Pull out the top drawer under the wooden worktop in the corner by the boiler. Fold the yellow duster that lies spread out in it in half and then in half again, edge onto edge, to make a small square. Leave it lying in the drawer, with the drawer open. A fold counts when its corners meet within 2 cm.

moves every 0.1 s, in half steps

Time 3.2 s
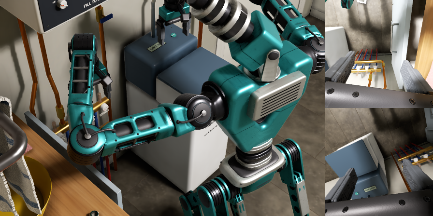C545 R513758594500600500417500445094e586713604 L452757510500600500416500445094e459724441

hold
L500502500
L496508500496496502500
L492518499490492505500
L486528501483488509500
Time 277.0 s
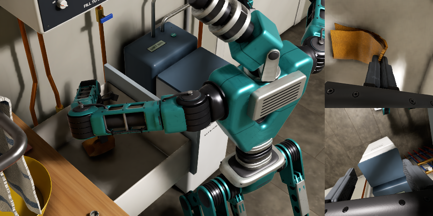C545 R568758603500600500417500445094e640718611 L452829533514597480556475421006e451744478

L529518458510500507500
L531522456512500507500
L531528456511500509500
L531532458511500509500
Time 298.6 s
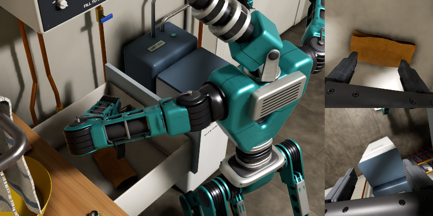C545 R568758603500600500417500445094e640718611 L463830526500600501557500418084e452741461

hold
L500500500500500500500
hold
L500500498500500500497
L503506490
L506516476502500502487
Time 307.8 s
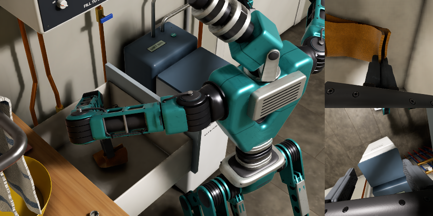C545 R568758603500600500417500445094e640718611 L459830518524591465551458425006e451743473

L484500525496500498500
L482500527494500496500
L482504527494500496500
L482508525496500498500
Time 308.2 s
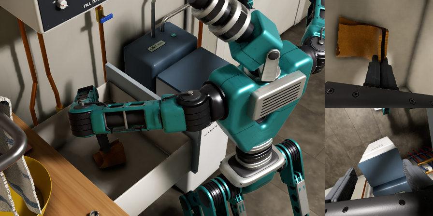C545 R568758603500600500417500445094e640718611 L455830523526589462550454427006e451745481

L484512523
L487518521498500500500
L489522519
L489522515
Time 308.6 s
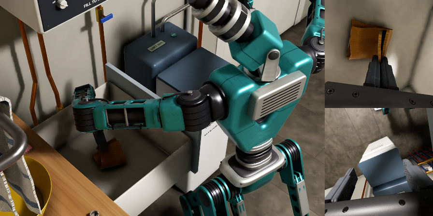C545 R568758603500600500417500445094e640718611 L452833528527588461550453427006e453748488

L489520513
L493518512
L495510508
hold
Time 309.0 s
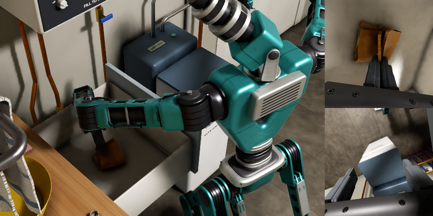C545 R568758603500600500417500445094e640718611 L450838531526588461550453427006e454750492

L500500500
hold
hold
L498504502498500498500
L498510504
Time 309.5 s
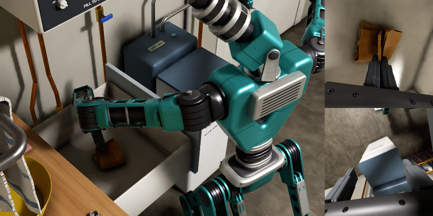C545 R568758603500600500417500445094e640718611 L450838531526588461550453427006e454751493

L500512504496500498500
L498512504496500498500
L498514506
L498514506498500498500
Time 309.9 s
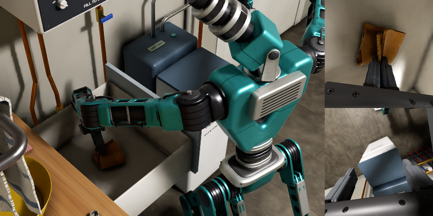C545 R568758603500600500417500445094e640718611 L450841532528587459549451428006e456754496

L498512506496500498500
L498510504496502498500
L500506502
L500502500
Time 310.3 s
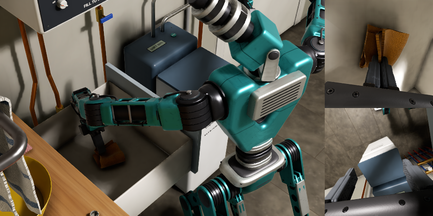C545 R568758603500600500417500445094e640718611 L449843533529586457548448429006e458756500

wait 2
L500502500
L498506500
L498506500
L500504502
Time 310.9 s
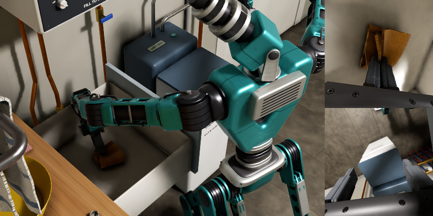C545 R568758603500600500417500445094e640718611 L449844533529586457548448429006e459756500

L500504502
L500502500
hold
hold
L500500500500500500510
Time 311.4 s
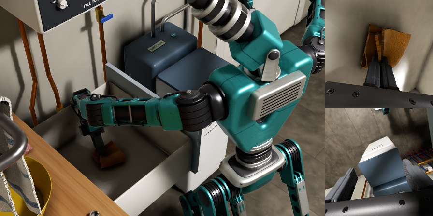C545 R568758603500600500417500445094e640718611 L449844533529586457548448429006e459757501

L500498500500500500513
L500496500
L500496500500500500520
L500496500
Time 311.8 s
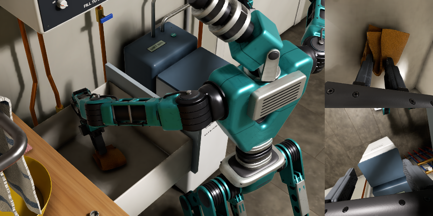C545 R568758603500600500417500445094e640718611 L449844533529586457548448429027e459756500

L500494500500498500512
L500494500
L500494500500500500512
L500494502
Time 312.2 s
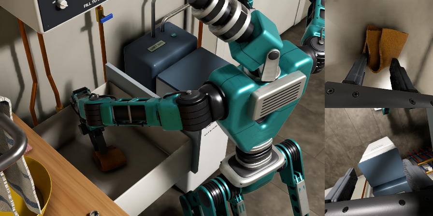C545 R568758603500600500417500445094e640718611 L449842533529586458548449429050e458756500

L498494500500500500513
L498494500
L500494500500500500511
L500494500
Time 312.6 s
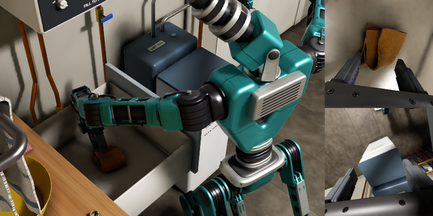C545 R568758603500600500417500445094e640718611 L449841533529586458548449429070e458755499

L500494500
hold
hold
hold
L502494500502500502505
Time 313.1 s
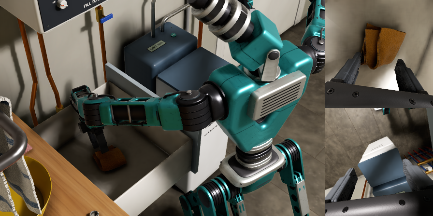C545 R568758603500600500417500445094e640718611 L449840533529586458548449429070e457754499

L506486500506500504513e488478477
L510480499511500509500e478468464
L514480497517500511508
L522488498519500513500
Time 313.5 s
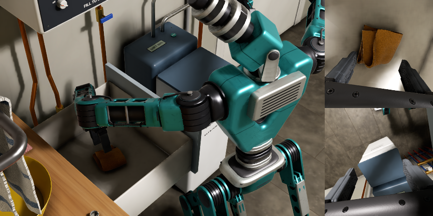C545 R568758603500600500417500445094e640718611 L451837533524590463550456426087e453749491

L526498498521500513500
L530506498519500513500
L530510498519500511505
L528512498519500511500
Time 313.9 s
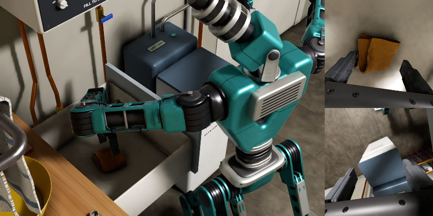C545 R568758603500600500417500445094e640718611 L458837533513597480554476420093e451746481

L528512498517500511500
L522510500513500509500
L514506499510500507500
hold
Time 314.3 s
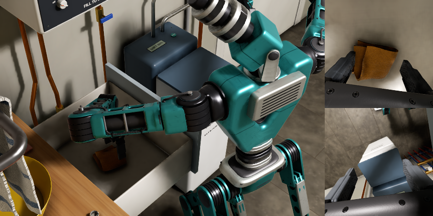C545 R568758603500600500417500445094e640718611 L462839532507599490556488418093e451746476

L502500498
hold
L500500500
L500502500500500500497
L500506502498500498500
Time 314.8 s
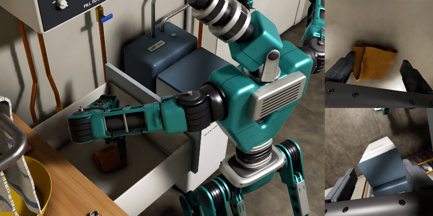C545 R568758603500600500417500445094e640718611 L463840532506599491556489418093e451746475

L498512504496500496500
L498516504494500496497
L498516504492500495500
L498516502494500498497
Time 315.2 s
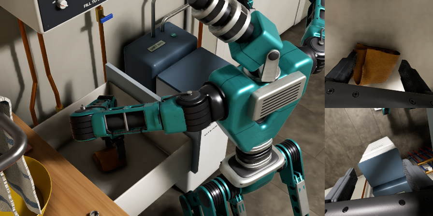C545 R568758603500600500417500445094e640718611 L462843533509599486555483418087e452748479

L498514502496500498500
L500512502498500498497
L500510502
L500508500500500500497
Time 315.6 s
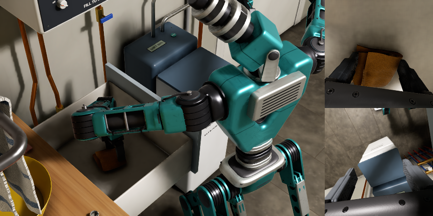C545 R568758603500600500417500445094e640718611 L462846533511598485555481419078e452750481

L500508500
L500508500
L500508500
L500506500500500500497
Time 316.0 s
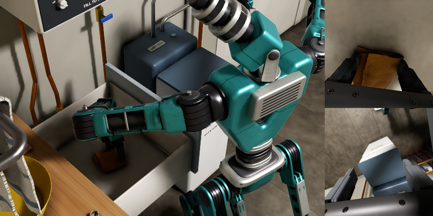C545 R568758603500600500417500445094e640718611 L462847533511598485555482419075e453750482

hold
L500502498
hold
L500502498500500500497
hold
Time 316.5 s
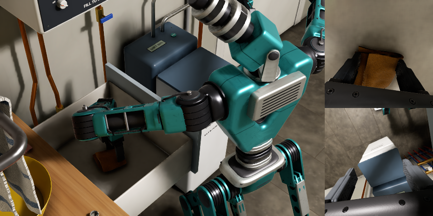C545 R568758603500600500417500445094e640718611 L462847533510598485555482419072e453750482

L500502500498500500497
L498502502
L498502502500500498497
L498502502
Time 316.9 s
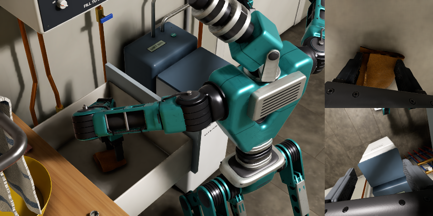C545 R568758603500600500417500445094e640718611 L462847534511598485555482419066e453751482

L498502502498500500497
hold
L500502504500500500497
L498502504
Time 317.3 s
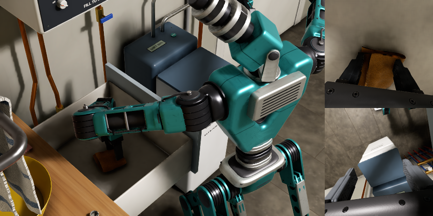C545 R568758603500600500417500445094e640718611 L461847534510598484555481419060e453751483

hold
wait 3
L500502502502500500503
L500502502504500502500
L500504502506500504500
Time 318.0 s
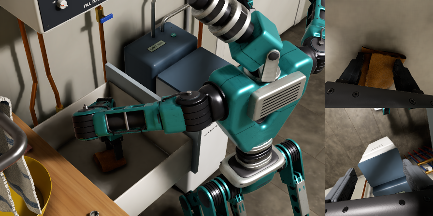C545 R568758603500600500417500445094e640718611 L461847535510599486555483418062e453751482

L500504502506500504497e498492496
L498504500504500502500
L498502502
L498502502500500500497
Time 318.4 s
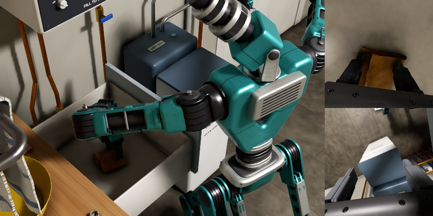C545 R568758603500600500417500445094e640718611 L461848535508599489555487418060e452750482

L498502502
L498502502500500500497
hold
L500502502500500500497
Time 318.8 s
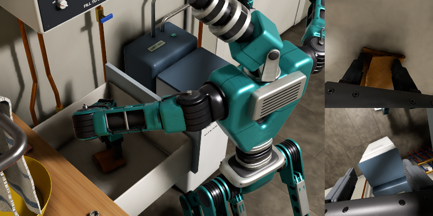C545 R568758603500600500417500445094e640718611 L461848535507599489555487418054e452750482

hold
hold
hold
L500500500502500500500
L500500500506500502500
